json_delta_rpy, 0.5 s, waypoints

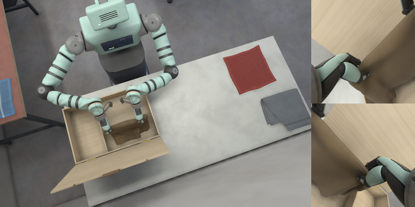R 562 -207 983, 15 0 -99, 99 0 15, 3, tips 14 36 102, 18 51 106, 2 51 105. L 563 -16 983, 15 0 -99, -99 0 -15, 2, tips 15 -36 103, 18 -51 105, 2 -49 105. Base. Camera 747 17 2243, -19 7 -98, 31 95 1

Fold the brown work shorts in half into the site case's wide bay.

{"right": {"position": {"x": -50.7, "y": 0.2, "z": -40.5}, "rotation": {"roll": -0.1, "pitch": 2.0, "yaw": 0.0}, "grip": 0.00, "thumb": {"thumb_x": 4.9, "thumb_y": 32.7, "thumb_z": -21.3}, "index": {"index_x": -1.5, "index_y": -28.0, "index_z": -15.0}, "middle": {"middle_x": 2.1, "middle_y": -14.4, "middle_z": -7.4}}, "left": {"position": {"x": -50.9, "y": -0.6, "z": -40.9}, "rotation": {"roll": 0.1, "pitch": 1.9, "yaw": 0.5}, "grip": 0.00, "thumb": {"thumb_x": 3.9, "thumb_y": -32.4, "thumb_z": -21.4}, "index": {"index_x": -2.4, "index_y": 27.9, "index_z": -15.0}, "middle": {"middle_x": 2.4, "middle_y": 12.2, "middle_z": -6.4}}}
